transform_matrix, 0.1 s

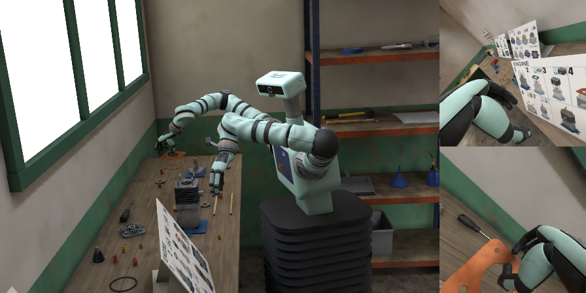R 532 -310 245, 0 -1 -100, 90 -43 0, 10, tips 15 24 91, 15 55 91, 6 38 52. L 448 403 332, 8 2 -100, -49 -87 -6, 40, tips 13 -13 105, 18 -66 105, 4 -66 105. Base. Camera 711 1808 886, -19 -94 -28, -97 21 -7
right matrix: 0.426 0.905 0.000 0.532 0.905 -0.426 -0.008 -0.310 -0.007 0.004 -1.000 0.245; gripper: 0.010; thumb: 0.015 0.024 0.091; index: 0.015 0.055 0.091; middle: 0.006 0.038 0.052
left matrix: 0.866 -0.494 0.083 0.448 -0.497 -0.867 0.024 0.403 0.060 -0.062 -0.996 0.332; gripper: 0.040; thumb: 0.013 -0.013 0.105; index: 0.018 -0.066 0.105; middle: 0.004 -0.066 0.105
base: 0.000 0.000 0.000

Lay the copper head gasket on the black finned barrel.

right matrix: 0.402 0.915 -0.002 0.527 0.915 -0.402 0.000 -0.282 -0.001 -0.002 -1.000 0.255; gripper: 0.000; thumb: 0.014 0.034 0.086; index: 0.016 0.046 0.088
left matrix: 0.866 -0.494 0.083 0.448 -0.497 -0.867 0.024 0.404 0.060 -0.062 -0.996 0.332; thumb: 0.013 -0.012 0.105
